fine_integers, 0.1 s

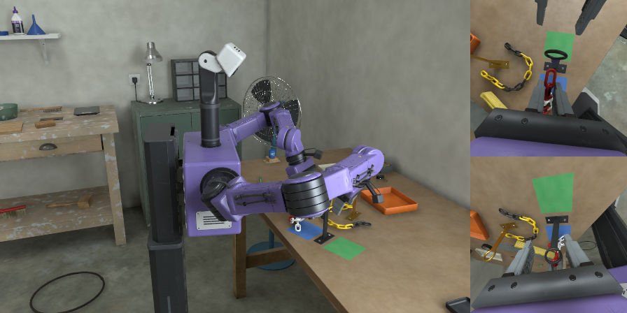R 460 -136 952, -9 45 -89, -79 -57 -21, 60. L 389 -32 942, 35 -26 -90, -80 -58 -15, 20. Base. Camera -4 -1242 1536, 10 93 -34, 99 -11 -1
46001,-13576,95184,-24593,11914,3995,6000,38869,-3240,94201,26508,-14133,6819,1979,0,0,0

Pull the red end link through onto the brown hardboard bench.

45711,-13186,94870,-24591,11915,3995,3600,39184,-3644,94088,26504,-14128,6822,13,1,-1,-1
